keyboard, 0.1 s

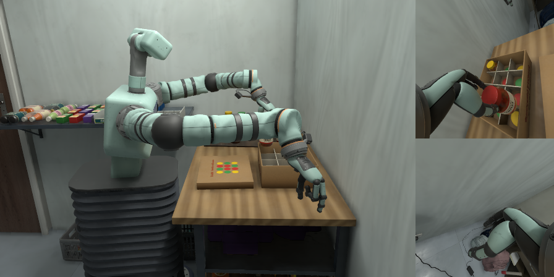R 233 404 715, 0 100 0, 40 1 -92, 38, tips 12 5 104, 13 73 105, 5 37 62. L 222 366 1262, -1 100 1, -71 -1 70, 25, tips 14 -14 105, 14 -64 105, 5 -38 53. Base. Camera 546, -1 31 95, 100 4 0

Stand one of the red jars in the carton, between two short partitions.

L> f1 s10 e2 x15
